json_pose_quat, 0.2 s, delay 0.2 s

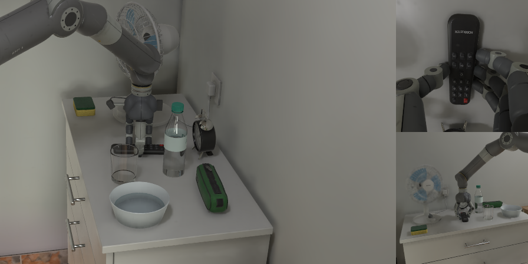R 467 -578 24, 0 0 -100, 98 -19 0, 40, tips 0 -33 175, 30 30 178, 0 30 178, -30 30 178. Camera -1303 -167 967, 85 -29 -44, -29 -96 7
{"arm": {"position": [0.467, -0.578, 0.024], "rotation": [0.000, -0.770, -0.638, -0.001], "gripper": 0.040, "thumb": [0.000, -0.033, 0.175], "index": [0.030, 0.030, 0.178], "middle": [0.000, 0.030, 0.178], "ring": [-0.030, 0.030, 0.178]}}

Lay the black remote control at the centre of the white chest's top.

{"arm": {"position": [0.466, -0.578, 0.026], "rotation": [0.001, -0.770, -0.638, -0.001], "gripper": 0.025, "thumb": [0.000, -0.010, 0.168], "index": [0.030, 0.017, 0.175], "middle": [0.000, 0.017, 0.175], "ring": [-0.030, 0.017, 0.175]}}
